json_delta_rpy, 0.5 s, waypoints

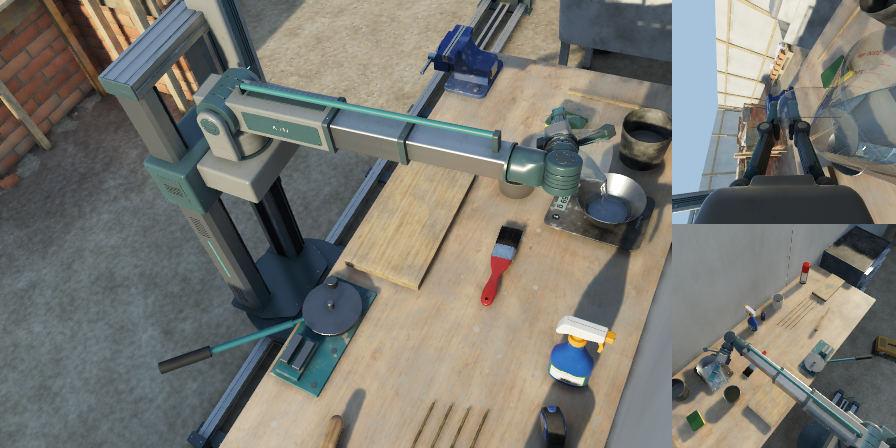R 803 238 1128, -28 92 -27, 45 -12 -89, 8. Camera 1028 -808 2161, -42 45 -78, 86 48 -18

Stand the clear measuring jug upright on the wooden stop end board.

{"arm": {"position": {"x": -37.9, "y": 9.8, "z": -33.7}, "rotation": {"roll": -6.1, "pitch": -21.4, "yaw": 1.0}, "grip": 0.00}}
